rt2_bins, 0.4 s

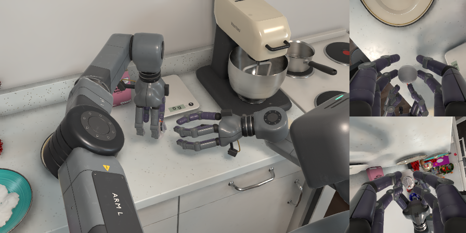R 706 -98 112, 51 82 -26, -79 57 23, 26, tips 22 -23 176, 22 22 176, -22 22 176, -22 -22 176. L 762 -21 118, 0 0 -100, 85 -53 0, 38, tips 22 29 175, 22 -29 176, -22 -33 177, -22 33 177. Camera -63 278 920, 69 -31 -66, -40 -92 2

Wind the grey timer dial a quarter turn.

0 136 140 122 131 126 126 233 128 134 128 128 123 128 128 123 128 128 133 128 128 128 128 128 128 128 189 128 128 128 128 128 128 128 130 127 128 126 127
